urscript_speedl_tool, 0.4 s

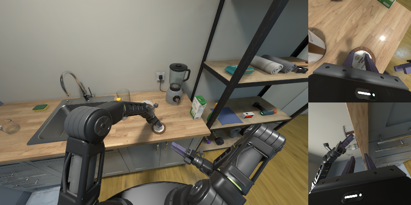R 131 693 337, -81 0 59, 0 100 0, 35. L 37 659 503, 41 87 26, 54 0 -84, 38. Camera 698, 0 66 75, 100 0 0

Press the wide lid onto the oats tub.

speedl(in_tool([0.000, 0.000, 0.000, 0.00, 0.00, 0.00]), a=5) # right
rq_move(174) # right
speedl(in_tool([-0.027, 0.021, 0.025, 0.00, 0.00, 0.00]), a=5) # left
rq_move(168) # left
